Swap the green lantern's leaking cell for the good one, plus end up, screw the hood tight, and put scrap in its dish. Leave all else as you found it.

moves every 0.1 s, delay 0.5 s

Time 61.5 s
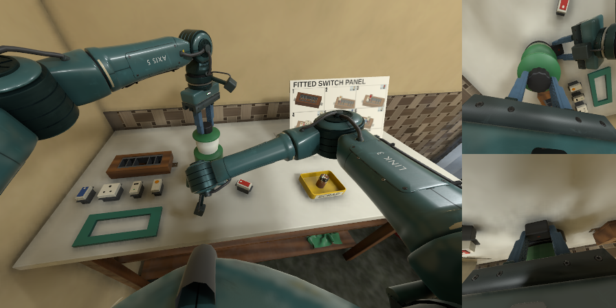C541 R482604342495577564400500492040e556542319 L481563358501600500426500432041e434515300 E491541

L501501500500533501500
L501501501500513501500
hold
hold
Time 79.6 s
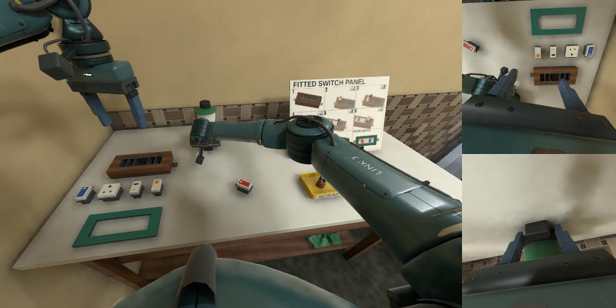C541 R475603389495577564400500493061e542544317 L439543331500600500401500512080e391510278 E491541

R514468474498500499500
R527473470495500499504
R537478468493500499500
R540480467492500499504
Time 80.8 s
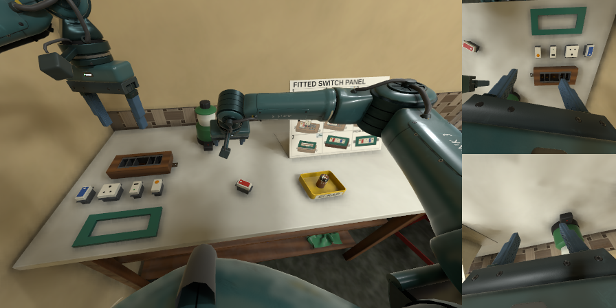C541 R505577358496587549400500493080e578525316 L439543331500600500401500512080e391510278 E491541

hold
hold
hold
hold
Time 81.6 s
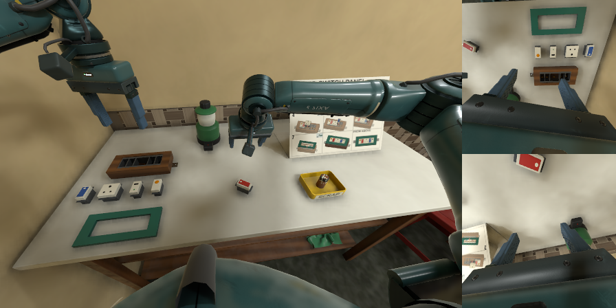C541 R512573352496590544400500492080e588523312 L439543331500600500401500512080e391510278 E491541

hold
hold
hold
hold
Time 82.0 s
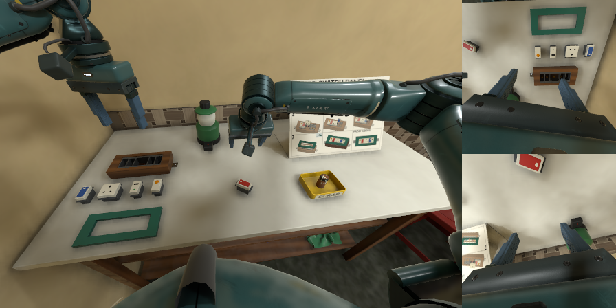C541 R512573352496590544400500492080e588523312 L439543331500600500401500512080e391510278 E491541

hold
hold
hold
hold
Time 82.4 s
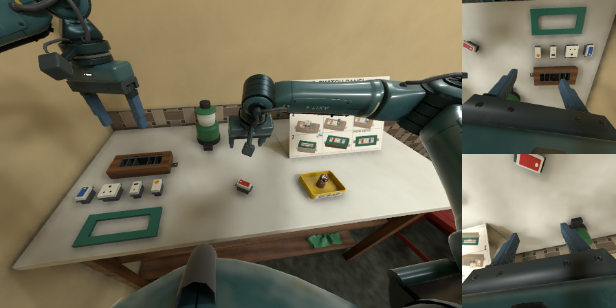C541 R512573352496590544400500492080e588523312 L439543331500600500401500512080e391510278 E491541

done
